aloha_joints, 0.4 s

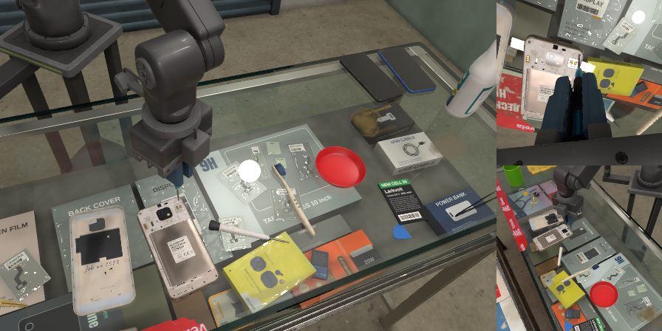R joints 26 35 83 0 62 -13, 430 -263 89, 0 0 -100, 22 98 0, 10. Camera 609 -551 537, -16 60 -79, 92 38 10
[0.455, 0.605, 1.454, 0.005, 1.079, -0.235, 0.11]

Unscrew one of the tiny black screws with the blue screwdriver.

[0.455, 0.611, 1.457, 0.006, 1.073, -1.224, 0.01]
